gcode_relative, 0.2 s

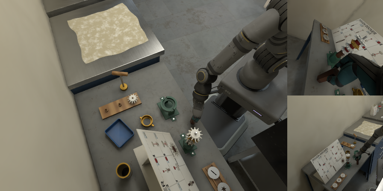R 384 -74 80, 0 0 -100, 89 46 0, 10, tips 13 23 104, 13 55 105, 6 37 53. Camera 741 7 888, -29 -37 -88, -72 70 -5

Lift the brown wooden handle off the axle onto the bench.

G91 G1 X0.3 Y0.2 Z-0.6 A0.0 B0.0 C0.0 S11.0
M100 (thumb) -1.3 -9.7 2.5
M100 (index) -0.4 9.4 2.5
